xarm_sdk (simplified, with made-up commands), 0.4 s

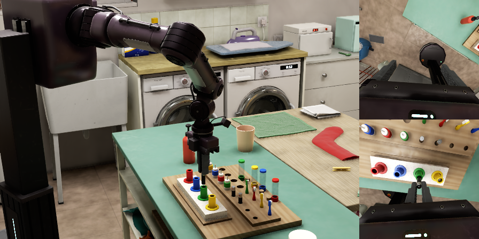R 309 -396 153, 0 0 -100, -19 -98 0, 11. L 369 299 534, 0 0 -100, 0 -100 0, 110. Base. Camera -718 -1385 809, 65 69 -32, 72 -69 -3
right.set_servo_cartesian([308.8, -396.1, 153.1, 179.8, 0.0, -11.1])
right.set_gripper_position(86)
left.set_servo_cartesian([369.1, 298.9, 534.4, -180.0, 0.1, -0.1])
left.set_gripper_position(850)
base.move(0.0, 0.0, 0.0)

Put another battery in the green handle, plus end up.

right.set_servo_cartesian([309.1, -396.4, 149.2, 179.8, 0.0, -11.1])
right.set_gripper_position(2)
left.set_servo_cartesian([368.6, 298.7, 534.5, -180.0, 0.0, -0.1])
base.move(0.0, -0.2, 0.0)
